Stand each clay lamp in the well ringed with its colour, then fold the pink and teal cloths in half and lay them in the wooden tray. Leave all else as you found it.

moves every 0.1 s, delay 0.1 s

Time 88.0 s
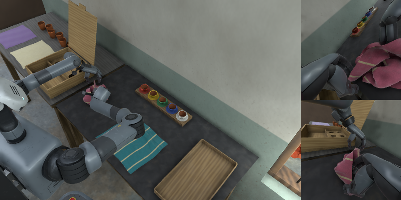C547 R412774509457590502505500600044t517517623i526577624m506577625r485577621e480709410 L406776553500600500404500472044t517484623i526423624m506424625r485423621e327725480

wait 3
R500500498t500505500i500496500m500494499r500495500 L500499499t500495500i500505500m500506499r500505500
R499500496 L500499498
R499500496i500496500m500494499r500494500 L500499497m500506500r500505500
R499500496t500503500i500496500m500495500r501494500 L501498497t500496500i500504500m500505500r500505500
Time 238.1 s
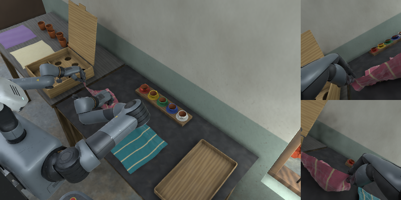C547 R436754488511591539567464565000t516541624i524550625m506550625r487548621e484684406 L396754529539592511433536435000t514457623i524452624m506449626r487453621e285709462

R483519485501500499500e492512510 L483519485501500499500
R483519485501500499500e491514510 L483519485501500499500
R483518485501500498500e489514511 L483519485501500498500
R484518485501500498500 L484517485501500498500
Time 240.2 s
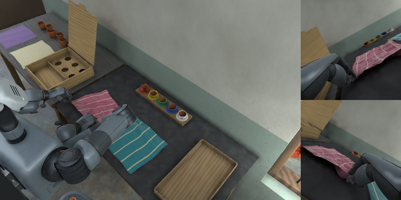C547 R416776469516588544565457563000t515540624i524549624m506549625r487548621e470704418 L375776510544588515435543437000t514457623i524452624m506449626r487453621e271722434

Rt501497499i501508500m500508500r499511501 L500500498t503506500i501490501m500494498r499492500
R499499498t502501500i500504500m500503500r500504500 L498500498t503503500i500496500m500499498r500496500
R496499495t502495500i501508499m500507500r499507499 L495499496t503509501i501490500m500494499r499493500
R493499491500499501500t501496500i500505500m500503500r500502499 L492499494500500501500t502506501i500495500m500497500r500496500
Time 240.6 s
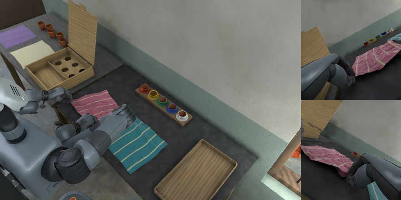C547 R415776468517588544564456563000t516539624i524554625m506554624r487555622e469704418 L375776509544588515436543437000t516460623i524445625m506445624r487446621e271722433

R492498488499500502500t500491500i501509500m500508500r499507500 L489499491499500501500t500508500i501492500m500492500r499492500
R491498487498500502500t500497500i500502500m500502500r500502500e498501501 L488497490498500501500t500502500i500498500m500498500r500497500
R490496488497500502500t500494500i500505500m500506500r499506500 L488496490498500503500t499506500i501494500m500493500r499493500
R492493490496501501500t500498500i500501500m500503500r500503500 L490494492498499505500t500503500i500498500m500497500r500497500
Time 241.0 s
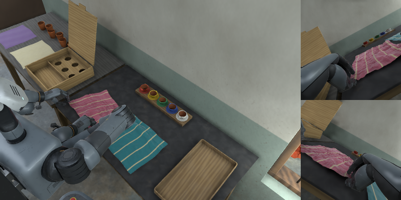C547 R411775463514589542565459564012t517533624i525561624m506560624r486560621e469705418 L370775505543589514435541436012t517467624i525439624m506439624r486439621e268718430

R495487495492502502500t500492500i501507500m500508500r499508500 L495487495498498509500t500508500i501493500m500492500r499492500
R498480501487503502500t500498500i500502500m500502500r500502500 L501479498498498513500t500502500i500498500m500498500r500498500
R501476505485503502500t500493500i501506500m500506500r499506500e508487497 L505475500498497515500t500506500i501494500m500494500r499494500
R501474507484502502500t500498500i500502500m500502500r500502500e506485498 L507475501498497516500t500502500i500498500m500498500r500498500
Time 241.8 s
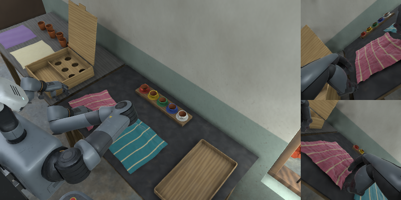C547 R409761463511599511570484569040t517519624i526575624m506575624r485576621e472697417 L370761504511599511429516431041t517482624i526425625m506424624r485424621e270691441

hold
hold
R508500506499502501500e503490498 L503495499
R518501512498504502500e508483495 L506490498
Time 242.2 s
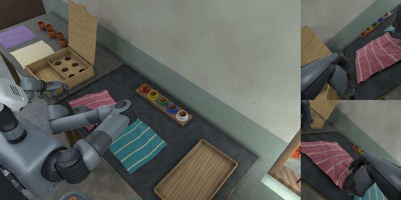C547 R410761463511599511570485569047t517515624i526578624m506579624r485579621e472697417 L370761504511599511430516431046t517485624i526422625m506422624r485422621e271691442

R528501519497506504500e513487490 L509486498e500497502
R534501525496508505500e517496487 L510484498500500501500e504496505
R537501528495509505500e515499488 L509485498
R536502526496509505500e514499489 L507488498
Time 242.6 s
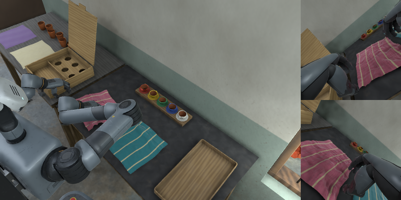C547 R422761472506600505578492562047t517515624i526578624m506579624r485579621e477692413 L374754503511599511429515431046t517485624i526422625m506422624r485422621e271689443

R530501521497507505500 L504493499
R521500515498505503500
R511500507
hold
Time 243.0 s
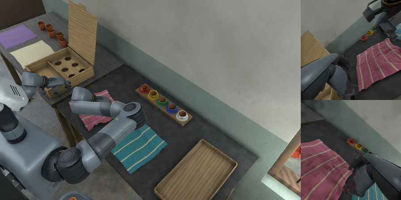C547 R434762480500600500584500555047t517515624i526578624m506579624r485579621e481692410 L375752502511599511429515431046t517485624i526422625m506422624r485422621e272688444

hold
hold
hold
L499499501
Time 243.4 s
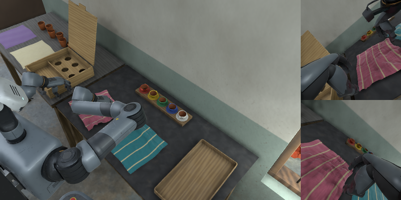C547 R434762480500600500584500555047t517515624i526578624m506579624r485579621e481692409 L375752502511599511429515431046t517485624i526422625m506422624r485422621e272688444

L498499504
L496499508501498500500e498504499
L495499512501497500500e498509500
L494499515501497500500e499510501
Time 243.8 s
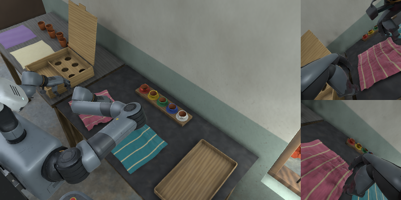C547 R434762480500600500584500555047t517515624i526578624m506579624r485579621e481692409 L374752505511599512431516430046t517485624i526422625m506422624r485422621e272689443

L493499517501496500500e500513502
L493500519501496500500e499518502
R500500500 L494501520500496500500e502519505
Re501500500 L496502520499497500500e503521506
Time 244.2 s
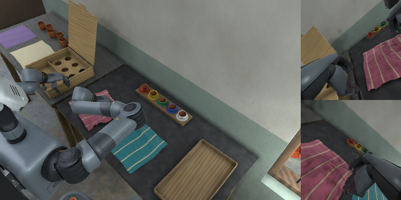C547 R434762480500600500584500555047t517515624i526578624m506579624r485579621e481692409 L371752513510599513435516426046t517485624i526422625m506422624r485422621e272695444

L500503519499498499500e504521507
L504505517498498499500e507522511
L508506516498499500500e511526514
L514505514498502500500e514526516
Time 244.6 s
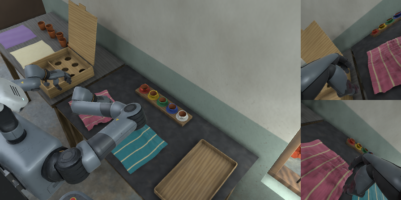C547 R434762480500600500584500555047t517515624i526578624m506579624r485579621e482693409 L371753521510599511437515423046t517485624i526422625m506422624r485422621e274704448

L519506510497503500500e517521519
L524507508497504501500e519519521
L528505506497506502500e522515523
L530503503497507502500
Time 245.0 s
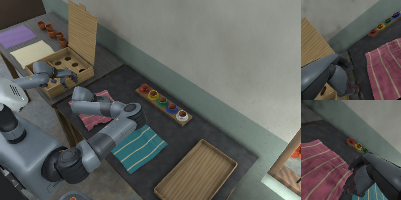C547 R434762480500600500584500555047t517515624i526578624m506579624r485579621e482693409 L380756525509599505433510426046t517485624i526422625m506422624r485422621e281714456

L531502500498508502500
L531501499499508502500
L530499498499508503500e523503519
L527498496499508503500e520498517
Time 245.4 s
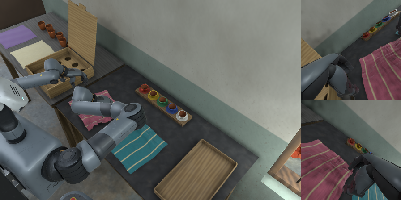C547 R434762480500600500584500555047t517515624i526578624m506579624r485579621e482693409 L394758525506600501424505435046t517485624i526422625m506422624r485422621e292719466

L524498496500507503500e518499514
L519498496500506503500e515499511
L515498497500505502500e513499509
L510499498500503501500e509499506
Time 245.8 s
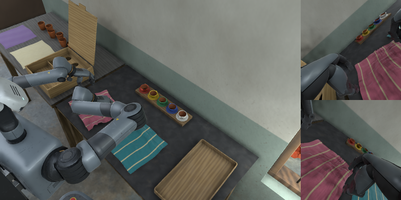C547 R434762480500600500584500555047t517515624i526578624m506579624r485579621e482693409 L404757523501600500418501443046t517485624i526422625m506422624r485422621e301718472

L506499498500502501500
hold
hold
hold
R497506499 L498509499501500499500
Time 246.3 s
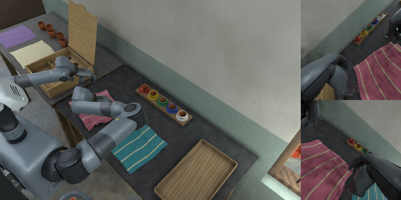C547 R434762480500600500584500555047t517515624i526578624m506579624r485579621e482693409 L406757523499600500416499445046t517485624i526422625m506422624r485422621e303718474

R494514498501501499500 L496521499501501498500
R491522497502501498500e491510508 L494532498501501497500
R490526496502501498500e490510508 L493539497502501497500
R491526496501501498500 L494538497501501498500
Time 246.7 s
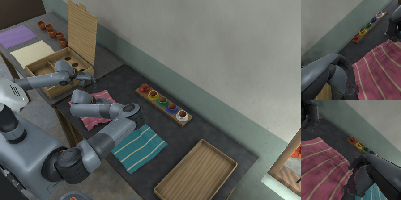C547 R432767479502600501584498554047t517515624i526578624m506579624r485579621e479695411 L404765522502600501416502446046t517485624i526422625m506422624r485422621e301721472

R493523497 L496531498501501498500
R497517499 L498521499
R500511499501500500500 L499513499
R500505499 L500505500
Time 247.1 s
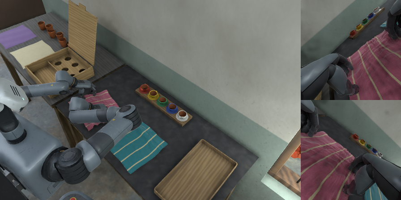C547 R429777478504600502585496553047t517515624i526578624m506579624r485579621e476701414 L402779522505600503415506447046t517485624i526422625m506422624r485422621e299727468

hold
R500500500 L500500500
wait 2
R500501500 L500501500
hold
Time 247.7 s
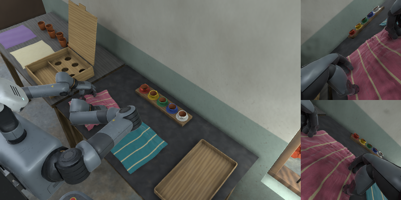C547 R429779478504600503585495553047t517515624i526578624m506579624r485579621e476702414 L402780522505600503415506447046t517485624i526422625m506422624r485422621e299728468

R500502500 L500502500
R500502500 L500502500
hold
hold
hold
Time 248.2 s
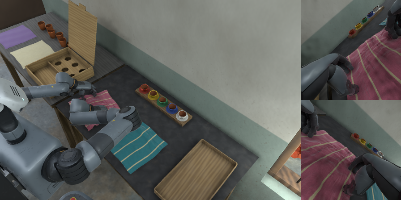C547 R429779478503600503585496553047t516515624i526578624m506579624r485579621e476702414 L402781522505600503415506447046t517485624i526422625m506422624r485422621e299728468

hold
R500502500 L500502500t500501500
hold
Rt501499500
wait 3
R501502500t501503500i500497500m500497500r500497500 L501502500t500497500i500503500m500503500r500503500
R502502501t500505500i500496500m500495500r500495500 L502502501t500495500i500505500m500505500r500505500
R504502502i500496500 L504503502
R506502503i500496500m500495500r500495500 L505503503i500505500m500505500r500505500
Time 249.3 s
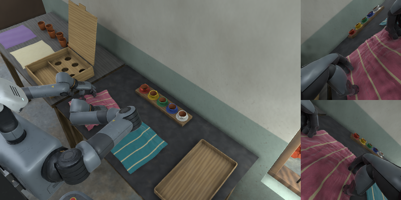C547 R429779478503600503585496553044t516515623i526576624m506576624r485576621e476702414 L403781522505600503415505447044t516485624i526425625m506424624r485424621e300728468

R506503504t500505500i500496500m500495500r500495500 L505503504i500504500m500505500r500505500
R506503504i500496500m500495500r500495500 L505502504t501494500i500504500m500505500r500505500
R507503504t501501500i500496500m500495500r500495500 L506503504i500504500m500505500r500505500
R507502504500501499500i500496500m500495500r500495500 L506503504t501494500i500504500m500505500r500505500
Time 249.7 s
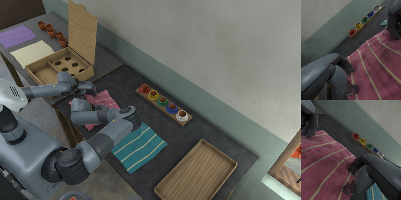C547 R430779479503600503585496553039t516515624i526571624m506570624r485570621e477702413 L404781523504600503415505447037t516484624i526430624m506430624r485430621e301729469

R507502504i500496500m500495500r500495500 L506503504t501493499i500504500m500505500r500505500
R506503504i500496500m500495500r500495500 L506503504t501492499i500504500m500505500r500505500
R506503504i500496500m500495500r500495500 L505502504i500504500m500505500r500505500
R507502504t501504500i500496500m500495500r500495500 L505502504t500493500i500504500m500505500r500505500
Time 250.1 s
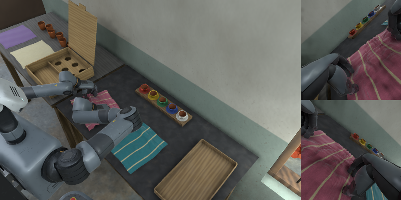C547 R432779481503600503585496553037t516512624i525566624m506564625r486564621e477702413 L406781524504600503415505447030t516482624i525435625m506436624r486436621e304729470

R507502504i500496500m500495500r500495500 L506502503t500494500i500505500m500505500r500505500
R507502504i500496500m500495500r500495500 L506502503t500494500i500505500m500505500r500505500
R507502503i500496500m500495500r500495500 L505503504t501492500i500505500m500505500r500505500
R506503503i500496500m500495500r500495500 L505503504t501491500i500505500m500505500r500505500
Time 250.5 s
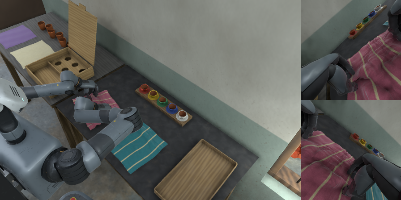C547 R434779482503600503585496553032t516511624i525562624m506557625r486558621e478702412 L408781525505600503415505447020t516478624i525440625m506443625r487443621e306730471

R506503504i500496500m500495500r500495500 L505503504t500491499i500505500m500505500r500505500
R507503504i500495500m500495500r500494500 L505503504t500490499i500505500m500505500r500505500
R507502504i500495500m500495500r501494500 L505503503t500491499i499505500m500505500r500505500
Ri500495500m500496500 Li499506500m500504500
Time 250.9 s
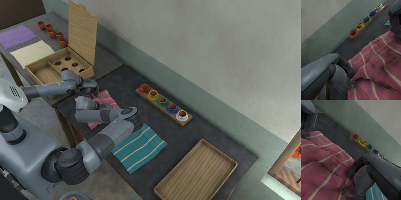C547 R436779483503600503585496553028t516509624i524557625m506551625r487552621e478702412 L410781526505600503415505447008t516472624i524446625m506449625r487449621e308731471

Ri500495500 Lt501492500i500505499
Ri500495500 Lt501491500
Rt501511500i500498500 Lt501490499
Rt502528496i499490496m500495497 Lt501488499
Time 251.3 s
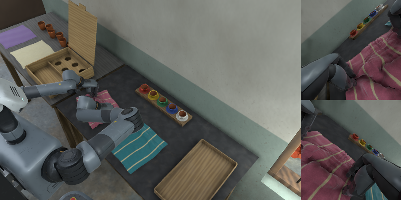C547 R437779483503600503585496553022t516511624i524551625m506547625r487547621e478702412 L411780526505600503415505447000t516469625i524452624m506452625r487452621e308731472

Rt504543488i499482491m500491494 L501503502t501488499
Rt505547481i498477487m500489493 Lt502483495i499506498m500504498
Rt504534484 Lt504467486i499515493m500509495
Lt507454475i498524487m500513492
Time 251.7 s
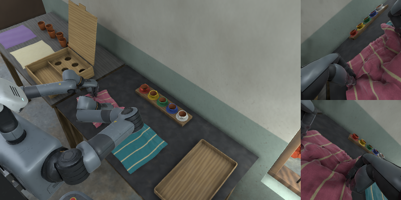C547 R437779483504600503585495553000t517533621i523544622m506543622r487547621e478702412 L411780527505600503415505447000t516466626i524451624m506451626r487452621e308731472

Rt505533484 Lt508452473i498525486m500514492
hold
Rt505533483
hold
hold
hold
hold
R501502501
Rt505533483
hold
Rt505533484
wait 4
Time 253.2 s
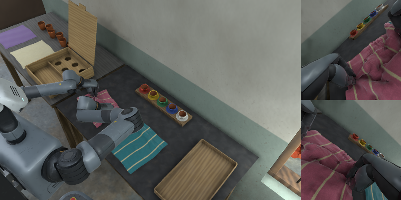C547 R437780484504600503585495552000t517535621i523545623m506544622r487547621e478702412 L411781527505600503415506447000t515464625i524452624m506451625r487452621e308731472

hold
R500495501 L500496501
R500487501 L500488501
R500478501 L500478500
R501472500e503484499 L500472499
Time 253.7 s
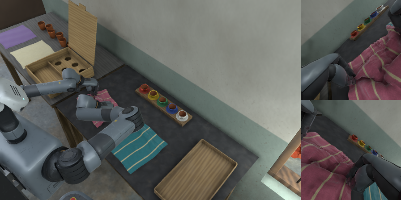C547 R437776484504600503585495552000t517536621i523545623m506544622r487547621e479701412 L411777527505600503415505447000t515464625i524452624m506451625r487452621e308730472

R501474500 L500474499
R500482500 L500482500
R500492500 L500492500
L500497501
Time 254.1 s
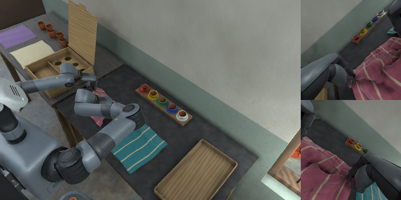C547 R438766484504600503585495552000t517536621i523545623m506544622r487547621e480695411 L411768527505600503415506447000t515464625i524452624m506451625r487452621e307726473

hold
L500500500
hold
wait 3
R500499499
